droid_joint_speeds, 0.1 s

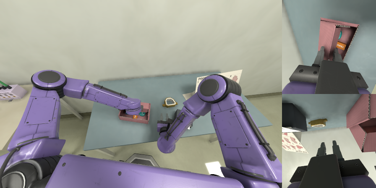R joints 106 -3 26 130 -19 119 118, 425 -119 142, 93 -5 -37, 1 100 -10, 25. L joints 101 31 58 121 32 76 169, 461 73 152, 47 -2 -88, -88 4 -47, 31. Torso joints 822. Base. Camera 124 6 751, 61 8 -79, 12 -99 0

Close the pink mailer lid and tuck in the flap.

[-0.04, -0.48, -0.36, 0.18, 0.15, 0.26, -0.51, 0.73, -0.71, 0.05, 0.13, 0.13, -1.53, 0.79, 0.00, 0.68, -0.003, 0.000, 0.000, 0.00]
